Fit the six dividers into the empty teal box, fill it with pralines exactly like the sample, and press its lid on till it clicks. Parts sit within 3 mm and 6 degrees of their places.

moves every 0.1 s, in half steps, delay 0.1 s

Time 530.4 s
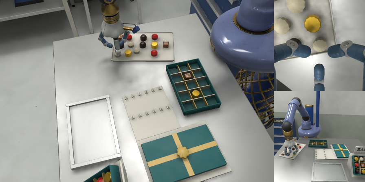C554 R471679430500600501428500431030t500477633i520511632m480511632e541575445

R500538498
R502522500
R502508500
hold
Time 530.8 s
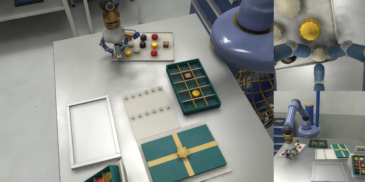C554 R471686430500600500428500431030t500477633i520511632m480511632e539579445

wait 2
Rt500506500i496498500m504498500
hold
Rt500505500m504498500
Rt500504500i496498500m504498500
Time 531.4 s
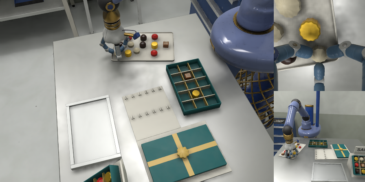C554 R471686430500600500428500431024t500481633i517510632m482510632e539579445

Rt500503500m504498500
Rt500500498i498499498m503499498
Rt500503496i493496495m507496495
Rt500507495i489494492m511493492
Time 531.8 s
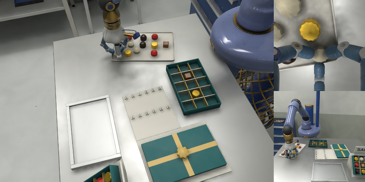C554 R471686430500600500428500431021t500483633i516509633m484509633e539579445

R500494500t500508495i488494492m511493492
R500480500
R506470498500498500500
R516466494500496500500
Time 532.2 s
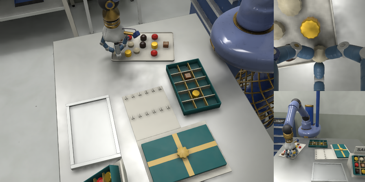C554 R471683429500600500428500430021t500482632i516509632m484509633e539578445

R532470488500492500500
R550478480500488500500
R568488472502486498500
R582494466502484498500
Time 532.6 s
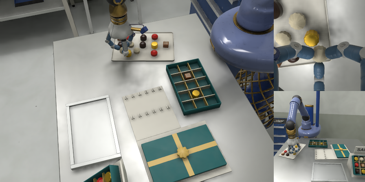C554 R480678426499600500433499426021t500482632i516509632m484509633e545570444

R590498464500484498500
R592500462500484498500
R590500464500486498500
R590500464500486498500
